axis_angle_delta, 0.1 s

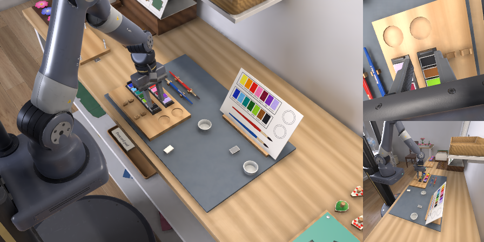R 427 55 72, 1 -27 -96, -100 -3 0, 38. Base. Camera -35 -754 1056, 37 53 -76, 81 -59 -1

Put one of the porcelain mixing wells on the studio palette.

position: 2.6 -4.4 2.3; rotation: 0.94 0.07 0.33 4.5
base: 0.0 0.0 0.0
